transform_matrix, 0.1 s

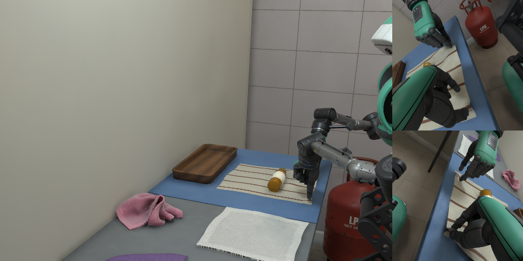R 319 -46 32, 0 1 -100, 20 98 1, 0, tips 15 38 125, 17 51 126, 6 45 63, -10 43 56, -22 42 51. L 312 143 31, 0 -1 -100, -19 98 -1, 21, tips 15 -22 124, 15 -72 125, 7 -44 74, -10 -40 66, -21 -39 60. Base. Camera 168 1478 584, 36 -89 -26, -92 -38 2
right matrix: -0.981 0.195 0.000 0.319 0.195 0.981 0.014 -0.046 0.002 0.014 -1.000 0.032; gripper: 0.000; thumb: 0.015 0.038 0.125; index: 0.017 0.051 0.126; middle: 0.006 0.045 0.063; ring: -0.010 0.043 0.056; little: -0.022 0.042 0.051
left matrix: -0.982 -0.186 0.003 0.312 -0.186 0.982 -0.015 0.143 -0.001 -0.015 -1.000 0.031; gripper: 0.021; thumb: 0.015 -0.022 0.124; index: 0.015 -0.072 0.125; middle: 0.007 -0.044 0.074; ring: -0.010 -0.040 0.066; little: -0.021 -0.039 0.060
base: 0.000 0.000 0.000

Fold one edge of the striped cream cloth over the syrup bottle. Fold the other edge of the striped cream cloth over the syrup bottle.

right matrix: -0.981 0.193 0.000 0.319 0.193 0.981 0.016 -0.046 0.003 0.016 -1.000 0.032; thumb: 0.017 0.060 0.116; index: 0.021 0.029 0.115; middle: 0.006 0.044 0.063; ring: -0.011 0.042 0.056; little: -0.021 0.041 0.051
left matrix: -0.982 -0.187 0.003 0.311 -0.187 0.982 -0.016 0.143 0.000 -0.016 -1.000 0.028; thumb: 0.015 -0.021 0.124; middle: 0.007 -0.044 0.073; little: -0.021 -0.039 0.059
